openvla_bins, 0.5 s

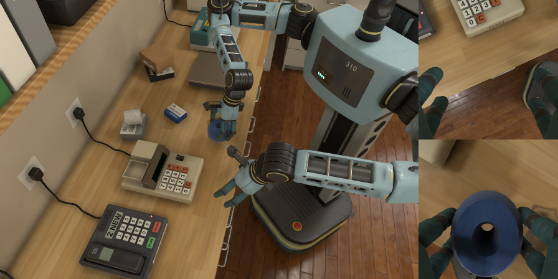R 38 -36 1107, -24 66 71, -29 -75 60, 59, tips 18 -39 131, 19 37 132, -19 37 131, -19 -40 132. L 70 122 838, -34 34 88, 63 -61 48, 95, tips 18 55 131, 19 -56 131, -19 -55 132, -19 56 131. Camera 920, 0 -62 -78

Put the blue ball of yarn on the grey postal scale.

103 49 171 128 151 157 98 128 128 128 128 128 128 128 128 128 128 128 128 128 128 128 128 128 128 218 128 128 128 128 128 128 128 128 128 128 128 128
